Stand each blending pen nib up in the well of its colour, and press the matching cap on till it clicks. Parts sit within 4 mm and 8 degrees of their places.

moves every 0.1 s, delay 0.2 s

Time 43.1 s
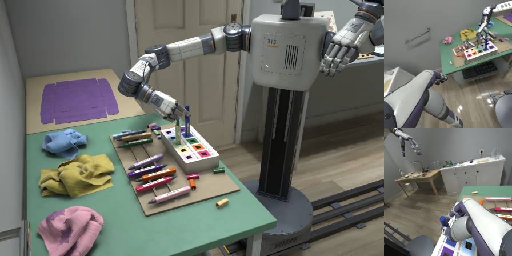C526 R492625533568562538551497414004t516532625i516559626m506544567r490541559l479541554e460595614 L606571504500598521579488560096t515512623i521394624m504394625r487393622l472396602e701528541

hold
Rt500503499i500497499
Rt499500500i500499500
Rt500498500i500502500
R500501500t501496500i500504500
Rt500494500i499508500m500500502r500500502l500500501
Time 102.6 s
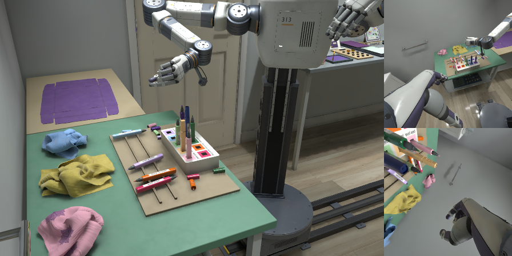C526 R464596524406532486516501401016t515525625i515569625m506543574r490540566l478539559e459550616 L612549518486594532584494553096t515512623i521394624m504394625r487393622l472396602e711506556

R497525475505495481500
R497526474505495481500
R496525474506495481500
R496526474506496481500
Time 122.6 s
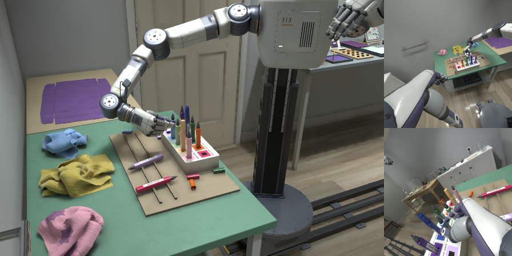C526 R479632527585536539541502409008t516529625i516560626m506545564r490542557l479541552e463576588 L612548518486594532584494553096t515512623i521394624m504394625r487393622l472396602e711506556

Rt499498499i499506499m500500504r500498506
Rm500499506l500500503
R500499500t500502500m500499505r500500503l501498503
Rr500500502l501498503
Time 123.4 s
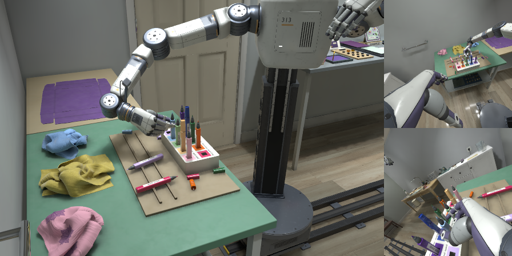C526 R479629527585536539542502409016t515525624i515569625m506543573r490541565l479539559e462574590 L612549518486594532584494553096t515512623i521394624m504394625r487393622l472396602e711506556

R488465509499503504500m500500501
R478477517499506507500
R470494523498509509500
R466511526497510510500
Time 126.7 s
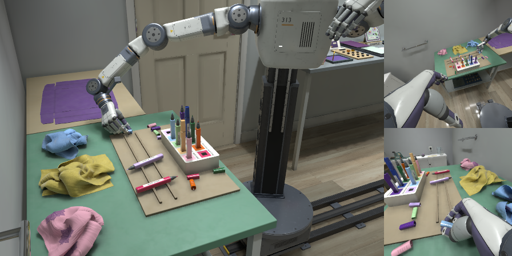C526 R432656560564576498497500400004t515532625i516560626m506543574r490541566l479539560e460572605 L612549518486594532584494553096t515512623i521394624m504394625r487393622l472396602e711506556

R511483494490491507500m500500497r500500497
R514485492488488508500m500500497l500501498
R514486492487487508500r499501498
R515487491487487508500
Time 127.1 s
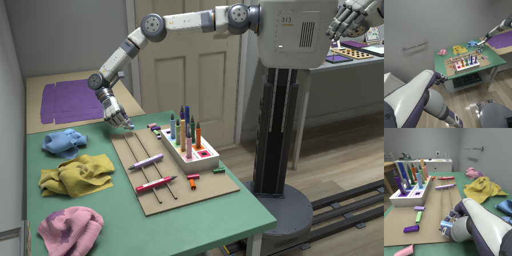C526 R436648557558582495510487401004t515532624i516559626m507544569r491540561l479539556e458562610 L612548518486594532584494553096t515512623i521394624m504394625r487393622l472396602e711506556

R514488491487488509500
R515488492487488509500
R515488492487487509500
R515488492487487508500
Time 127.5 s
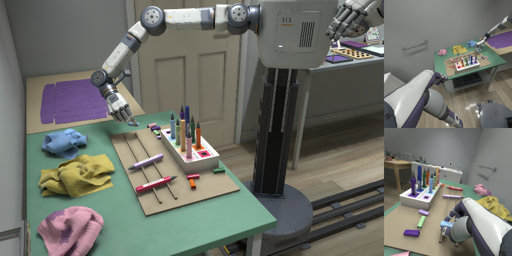C526 R442643554548587489530472409004t515532624i516559626m507544569r490541561l478540555e458557613 L612548518486594532584494553096t515512623i521394624m504394625r487393622l472396602e711506556

R514488492487487508500
R514488492487488508500
R515488492487487509500
R515488492487487509500
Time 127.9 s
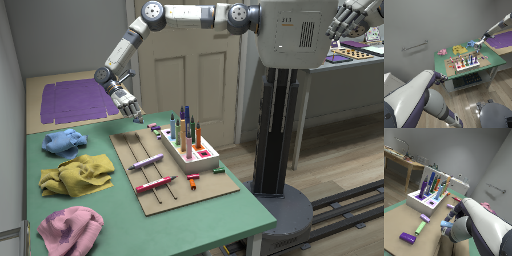C526 R448639550540590481550461423004t515532624i516559626m507544569r490541561l478540555e459552615 L612549518486594532584494553096t515512623i521394624m504394625r487393622l472396602e711506556

R514488492487487509500
R514488492487488508500
R515489492487487508500
R514489492487487508500
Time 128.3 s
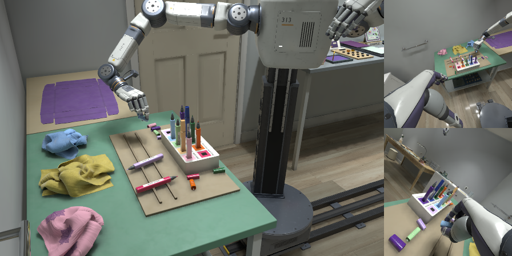C526 R454634546533590471568456441004t515532624i516559626m507544569r490541561l478540555e459549617 L612548518486594532584494553096t515512623i521394624m504394625r487393622l472396602e711506556

R514488492487487509500e501497507
R515488492487488509500e501498508
R514489492487488508500
R514489493488487508500
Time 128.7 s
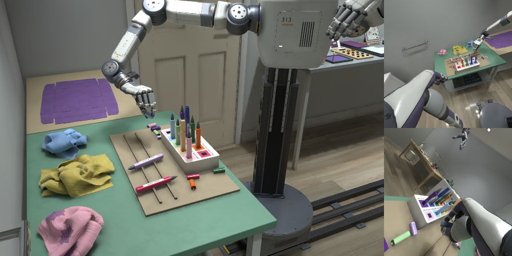C526 R459629542528587460582457463004t515532624i516559626m507544569r490541561l478540555e459548620 L612548518486594532584494553096t515512623i521394624m504394625r487393622l472396602e711505556

R514489492488487509500t502505499
R515489492487487509500
R514489492487487508500
R513489492487487508500
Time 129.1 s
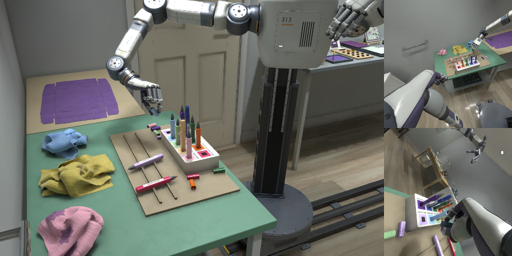C526 R465624539526582449592463487004t516532625i516559626m507544569r490541561l478540555e460546621 L612549518486594532584494553096t515512623i521394624m504394625r487393622l472396602e711506556

R513489492487488508500
R514489492487487509500
R514489492487487509500t499505499
R514489492487487509500
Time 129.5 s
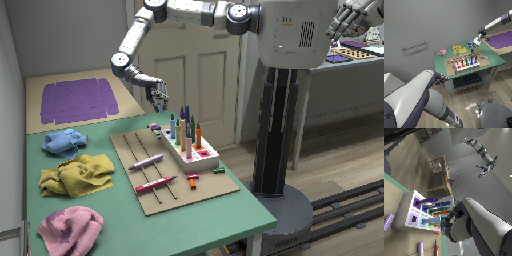C526 R471619535526575439596475510004t517533625i516559626m507544569r490541561l478540555e460546622 L612548518486594532584494553096t515512623i521394624m504394625r487393622l472396602e711506556

R513490492487488509500
R512493492488488508500
R512497492489488507500
R510502494491491506500
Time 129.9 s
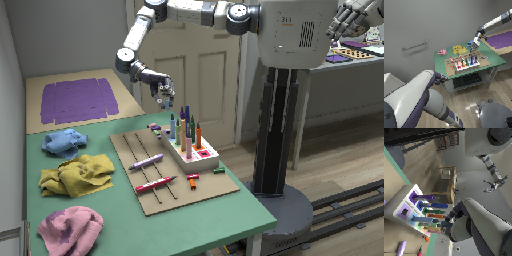C526 R476615532529566431595491530004t516533625i516559626m507544569r490541561l478540555e460546623 L612548518486594532584494553096t515512623i521394624m504394625r487393622l472396602e711506556

R506506496494494504500
R503506498497497502500
hold
hold
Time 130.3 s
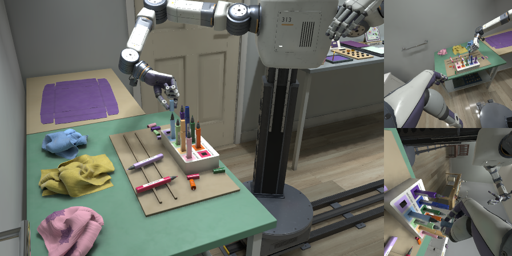C526 R479616529532562428592500540004t515533625i516559626m507544569r490541561l478540555e460547621 L612548518486594532584494553096t515512623i521394624m504394625r487393622l472396602e711506556

hold
R500500501501498498500
R499501502502495497500
R499504501
R499509500
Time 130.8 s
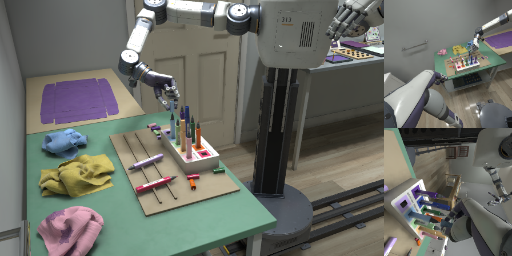C526 R480617530535562430590497543004t515533625i516559626m507544569r490541561l478540555e459548620 L612548518486594532584494553096t515512623i521394624m504394625r487393622l472396602e711506556

R501514500
R501516500
R500514500
R500511500
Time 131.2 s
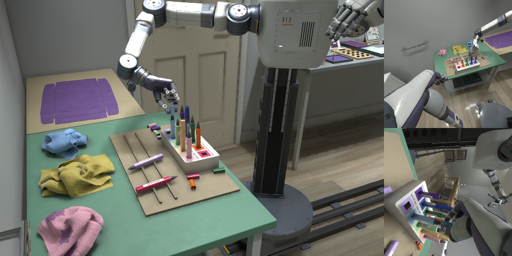C526 R480622530537562430590497544004t515533625i516559626m507544569r490541561l478540555e459550617 L612548518486594532584494553096t515512623i521394624m504394625r487393622l472396602e711506556

R500506500
hold
hold
Rt501504499i501496499
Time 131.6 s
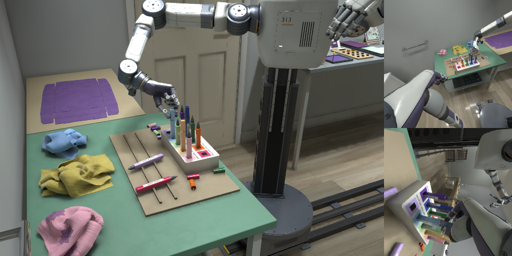C526 R479624530536562430590497544004t515533625i516559626m507544569r490541561l478540555e459551616 L612548518486594532584494553096t515512623i521394624m504394625r487393622l472396602e711506556

Rt500501500i500499500
Rt500499500i500501500
Rt500497500i500503500
Rt500495500i499505500
Rt500492499i499509499m500500502r500500502l500500502
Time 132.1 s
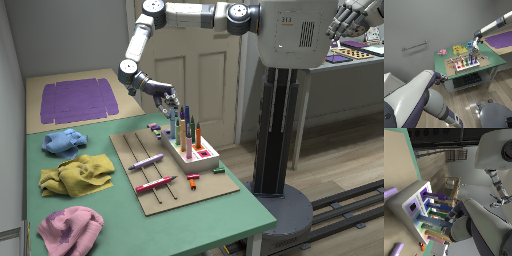C526 R479624530536562430590497544005t515531625i516560626m507544569r490541561l478540555e459551616 L612548518486594532584494553096t515512623i521394624m504394625r487393622l472396602e711506556

Rt500495500
Ri500504500m500500502
Rm500500502r500500502l500500502
Rt500501500m500500502r500500502
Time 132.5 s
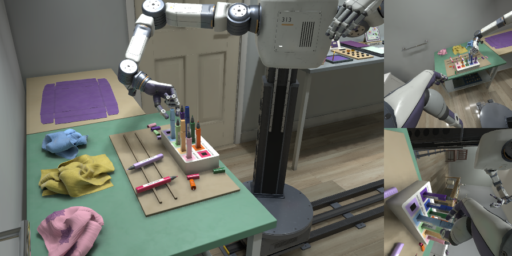C526 R479624530536562430590497544016t515525624i515568625m507544570r490541562l478540557e459551616 L612548518486594532584494553096t515512623i521394624m504394625r487393622l472396602e711506556

Rm500500502r500500502
Rm500500502l501499501
R500498500r500499501
R499491501
R497485504r500499501
R493491511502499501500
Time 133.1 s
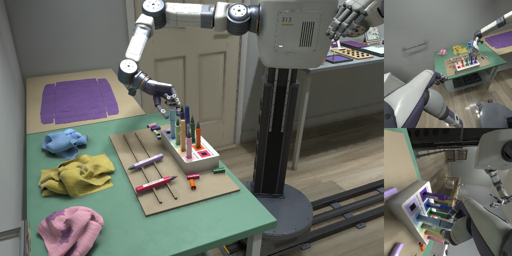C526 R479623530536562430590497544015t515525625i515569626m507543573r490540565l479539559e459551617 L612549518486594532584494553096t515512623i521394624m504394625r487393622l472396602e711506556

R488504519503499503500
R482520526505499504500
R479532530506499504500
R478538532506499504500
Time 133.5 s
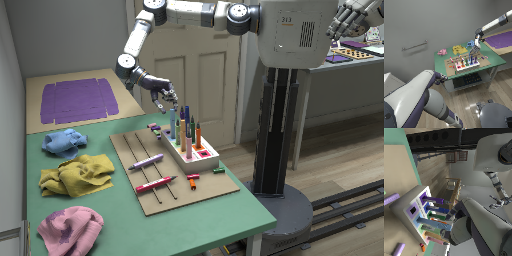C526 R475624537535566433589498545015t515525625i515569626m507543574r490540566l479539559e459548620 L612548518486594532584494553096t515512623i521394624m504394625r487393622l472396602e711506556

R479539533506499504500
R479538532506499504500
R480536530506499504500
R484532525505499504500
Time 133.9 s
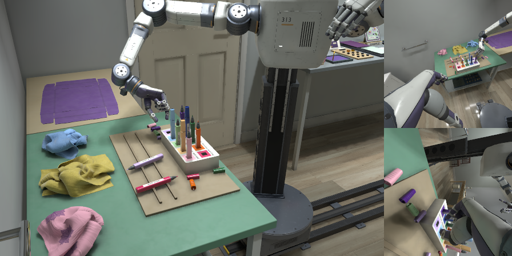C526 R466640551532573439589499546015t515525625i515569626m507543574r490540566l479539559e459550618 L612548518486594532584494553096t515512623i521394624m504394625r487393622l472396602e711506556

R488525518503500503500
R494514510
R498505504501500501500
R500500500
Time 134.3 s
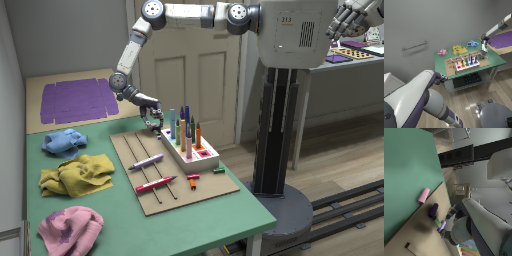C526 R460650559530577443589500546015t515525625i515569626m507543574r490540566l479539559e459553615 L612548518486594532584494553096t515512623i521394624m504394625r487393622l472396602e711506556

hold
hold
hold
R500508500500500499500t500506500i500494500
R500515499500499499500
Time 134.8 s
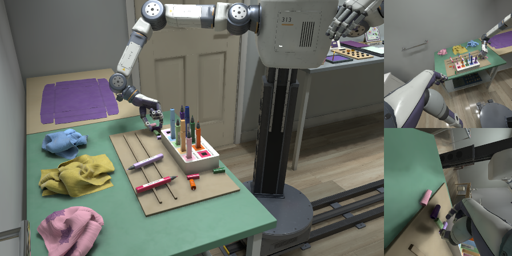C526 R460651559529577444588500547015t515525625i515569626m507543574r490540566l479539559e459553615 L612548518486594532584494553096t515512623i521394624m504394625r487393622l472396602e711506556

R500516499t500506500i500493500
R500511500t500505500i501493500
R500506501t500505500i501493500
Rt500505500
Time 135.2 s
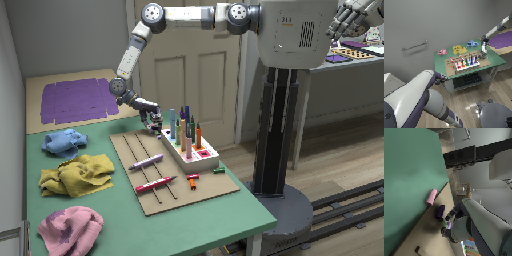C526 R460656559531577444588499548006t515531625i515562626m507543574r490540566l479539559e458557612 L612549518486594532584494553096t515512623i521394624m504394625r487393622l472396602e711506556

R500501500t501504499i501494498
Rt501506498i501493497m500500497r500500497l500500498
Rt501504498i501495498
R500499500t501505498i501494498m500500497r500500497l501500497
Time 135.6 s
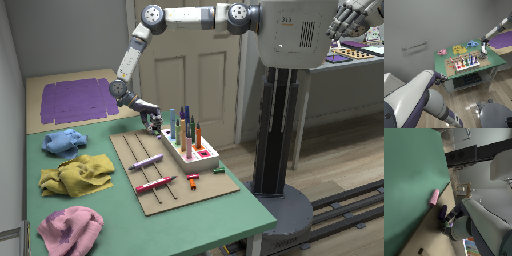C526 R460656559531577444588500547003t515533625i516559626m507543574r490540566l479539559e458557612 L613548518486594532584494553096t515512623i521394624m504394625r487393622l472396602e711506556

R500491499501501500500m500500497r500500497
R501481497503502499500i501495498m500500497l501501498
R503474493507505498500t500504499r500501498
R506472490510508496500l500501499
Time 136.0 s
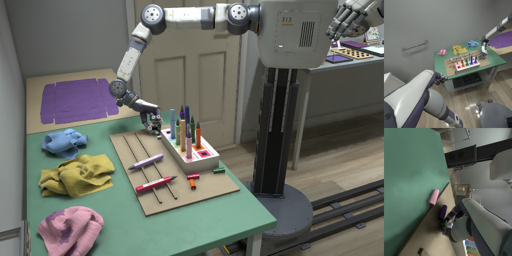C526 R460654559530577444588499547003t515533624i516559626m507544569r490540562l479539556e458555614 L612549518486594532584494553096t515512623i521394624m504394625r487393622l472396602e711506556

R507474487513510495500i500496499
R507476485515511494500r500501500
R508478485515511494500
R507477485515511495500
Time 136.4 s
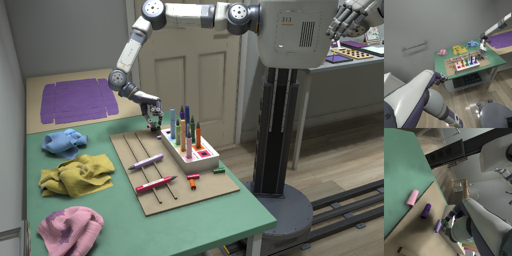C526 R463644555529584453593488535003t515533624i516559625m507544568r490541561l479540555e459552616 L612548518486594532584494553096t515512623i521394624m504394625r487393622l472396602e711506556

R507477485515512495500
R508477485515512495500
R508478485515512495500
R507478485515511494500
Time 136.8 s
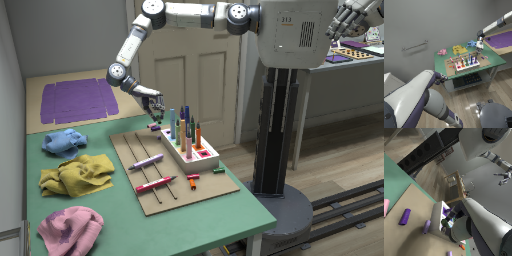C526 R466634549529590468596475515003t515533624i516559626m507543568r490541561l479540555e459551616 L612548518486594532584494553096t515512623i521394624m504394625r487393622l472396602e711506556

R507478485515511494500
R507479485515511495500
R507479485515512495500
R507478486515512495500
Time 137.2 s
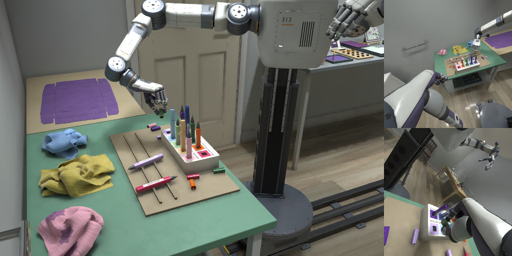C526 R469625543532593483594467494003t515533624i516559626m507543568r490541561l479540555e458552614 L612548518486594532584494553096t515512623i521394624m504394625r487393622l472396602e711506556

R506478486515512494500
R507479485515511494500
R507480485515511495500
R507482485515512495500
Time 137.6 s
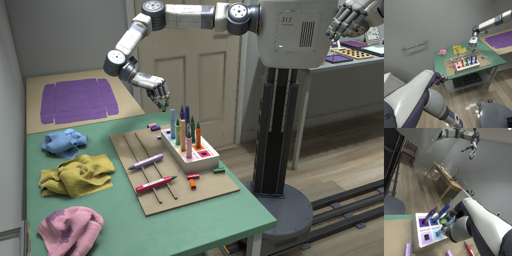C526 R472616538537593497589464471003t515533624i516559626m507544568r490541561l479540555e458553612 L612548518486594532584494553096t515512623i521394624m504394625r487393622l472396602e711506556

R506486485515512495500
R506491486515511494500
R507495486515511494500
R506498485515512495500
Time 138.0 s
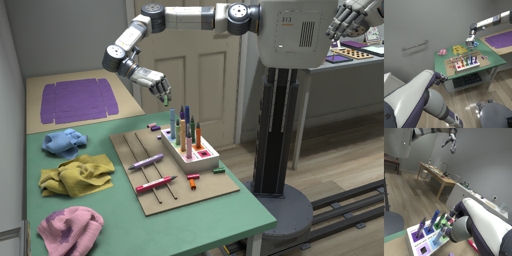C526 R475609532544589510580466450003t515533624i516559626m507543568r490541561l479540555e458556609 L612548518486594532584494553096t515512623i521394624m504394625r487393622l472396602e711506556

R506500485515512495500
R506501486515511495500
R507503486515511495500
R507503486515512495500
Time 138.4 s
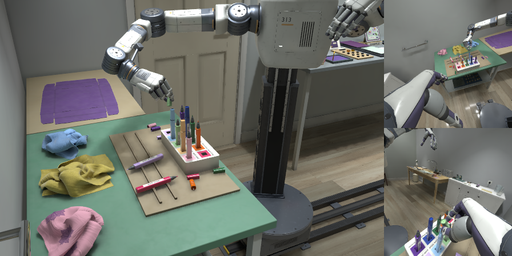C526 R478608527554582521567474431003t515533624i516559626m507543568r490541561l479540555e458560605 L612548518486594532584494553096t515512623i521394624m504394625r487393622l472396602e711506556

R507504486515512495500t502505499
R506504486515511495500e501504491
R506506487515511495500e501504490
R505507488514510495500e501504490
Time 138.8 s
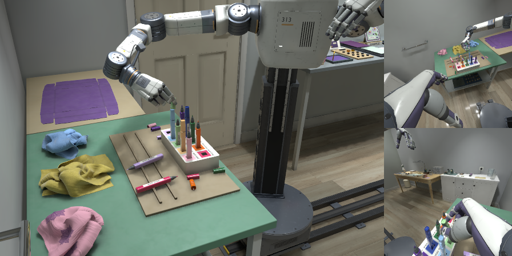C526 R481609521563572528553486416003t515533624i516559626m507543568r490541561l479540555e459563601 L612548518486594532584494553096t515512623i521394624m504394625r487393622l472396602e711506556

R505510491510508497500
R503510494506505498500
R501508498503503499500t500504499
hold
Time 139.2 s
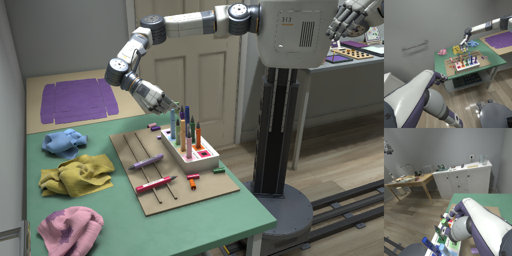C526 R483612517571563531541498409003t516533624i516559626m507543568r490541561l479540555e459564598 L612549518486594532584494553096t515512623i521394624m504394625r487393622l472396602e711506556

R500500500
hold
hold
hold
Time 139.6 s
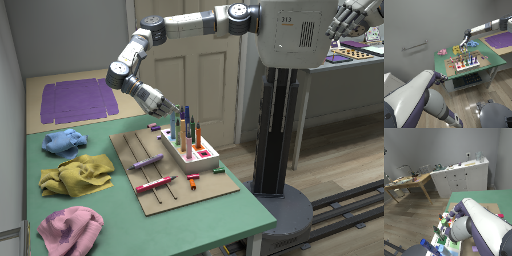C526 R484614516572562531540500408003t516533624i516559626m507543568r490541561l479540555e459565598 L612548518486594532584494553096t515512623i521394624m504394625r487393622l472396602e711506556

R501501499499498500500
R501502498498496500500
R501505498
R500509499t499504499
R500514500
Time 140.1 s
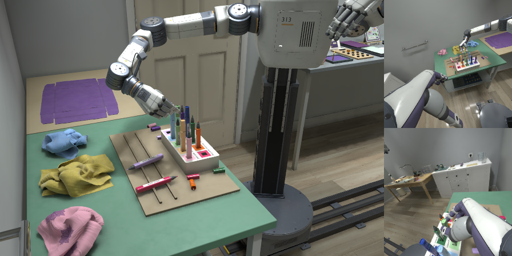C526 R484614516571562533543498410003t516533624i516559626m507544568r490541561l479540555e459566596 L612548518486594532584494553096t515512623i521394624m504394625r487393622l472396602e711506556

R500516501
R500515501
R500511500
hold
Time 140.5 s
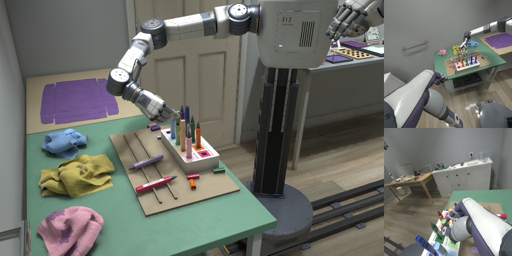C526 R484620516571562533543498410003t515533624i516559626m507543568r490541561l479540555e460568595 L612548518486594532584494553096t515512623i521394624m504394625r487393622l472396602e711506556

R500502500
hold
R500500500
hold
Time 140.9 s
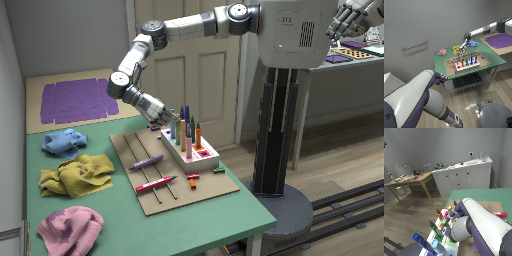C526 R484622516571562533543498410003t515533624i516559626m507543568r490541561l479540555e460568594 L612548518486594532584494553096t515512623i521394624m504394625r487393622l472396602e711506556

Rt500502499i500498499
Rt501500500i500499500
R500501500t500498500i500502500
Rt500496500i499504500
